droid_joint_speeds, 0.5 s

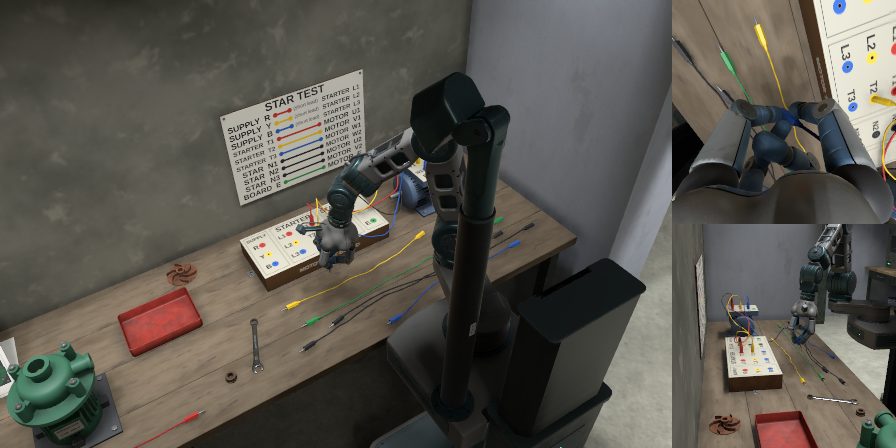R joints 20 -63 6 134 2 29 106, 460 161 887, 16 11 -98, 44 -90 -3, 0, tips 0 -16 157, 23 0 160, 0 -23 98, 0 0 148. Torso joints 570. Base. Camera -532 624 2006, 67 -32 -67, -49 -87 -7

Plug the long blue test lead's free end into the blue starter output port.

[0.22, 0.07, -0.08, -0.12, 0.06, -0.10, -0.93, 1.00, 0.000, 0.000, 0.000, 0.000, 0.000, 0.000, 0.000, 0.000, 0.000, 0.000, 0.000, 0.000, 0.000, 0.000, 0.000, 0.000]
